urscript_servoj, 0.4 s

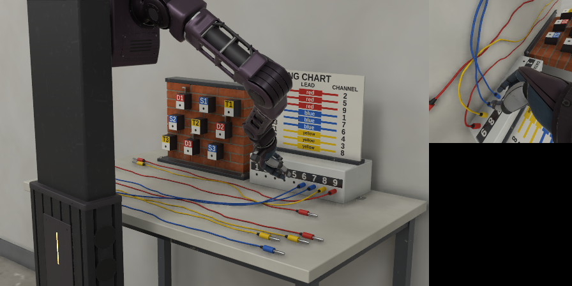R joints 27 54 -74 101 2 -38 -15, 438 -233 84, 59 -49 -65, 27 87 -41, 11, tips 13 23 104, 13 56 105, 5 36 62, -8 34 55, -18 33 50. Torso joints 873. Base. Camera -913 -1335 561, 68 70 -22, 72 -70 0
servoj([0.4666, 0.9432, -1.2933, 1.7657, 0.0404, -0.6703, -0.2592])
rq_move(221)
set_thumb([0.013, 0.023, 0.104])
set_index([0.013, 0.056, 0.105])
set_middle([0.005, 0.036, 0.062])
set_ring([-0.008, 0.034, 0.055])
set_little([-0.018, 0.033, 0.050])
set_torso([0.873])
set_base([0.000, 0.000, 0.0000])

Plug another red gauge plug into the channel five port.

servoj([0.1957, 0.9413, -1.0372, 1.8308, -0.2609, -0.8585, 0.2250])
rq_move(220)
set_thumb([0.013, 0.022, 0.104])
set_little([-0.017, 0.033, 0.051])
set_base([0.000, 0.000, -0.0001])
